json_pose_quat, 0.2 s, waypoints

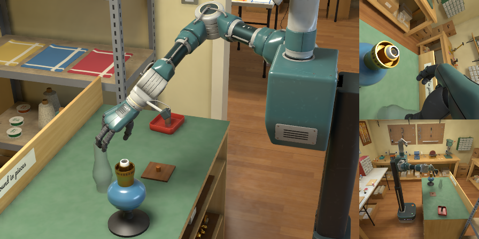R 580 13 244, 34 -17 -92, 51 86 3, 72, tips 15 3 124, 24 90 125, 6 90 125, -10 40 66, -22 40 59. Base. Camera -16 1262 1084, 26 -83 -49, -96 -29 -1
{"arm": {"position": [0.580, 0.013, 0.244], "rotation": [0.191, 0.260, 0.946, -0.037], "gripper": 0.072, "thumb": [0.015, 0.003, 0.124], "index": [0.024, 0.090, 0.125], "middle": [0.006, 0.090, 0.125], "ring": [-0.010, 0.040, 0.066], "little": [-0.022, 0.040, 0.059]}, "base": [0.000, 0.000, 0.000]}

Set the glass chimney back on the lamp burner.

{"arm": {"position": [0.600, -0.014, 0.235], "rotation": [0.249, 0.206, 0.945, -0.045], "thumb": [0.014, 0.003, 0.124], "index": [0.024, 0.091, 0.125], "little": [-0.021, 0.039, 0.060]}}
